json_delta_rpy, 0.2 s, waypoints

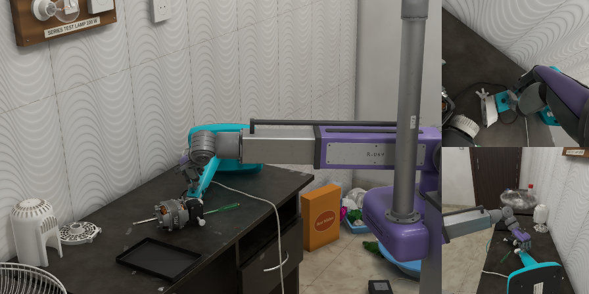R 346 655 69, 23 -16 -96, 94 31 17, 8, tips 16 36 121, 24 61 123, 6 58 122, -9 31 77, -18 32 68. Camera -1461 875 898, 92 -16 -37, -19 -98 -5

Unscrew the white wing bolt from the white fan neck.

{"arm": {"position": {"x": 0.6, "y": -0.3, "z": 1.1}, "rotation": {"roll": -5.1, "pitch": 5.9, "yaw": 28.3}, "grip": 0.00, "thumb": {"thumb_x": 2.8, "thumb_y": 28.5, "thumb_z": -14.8}, "index": {"index_x": -2.3, "index_y": -13.2, "index_z": -4.2}, "middle": {"middle_x": -1.0, "middle_y": -14.0, "middle_z": -7.0}, "ring": {"ring_x": 0.0, "ring_y": -1.0, "ring_z": -4.0}, "little": {"little_x": 2.0, "little_y": -1.0, "little_z": -4.0}}}
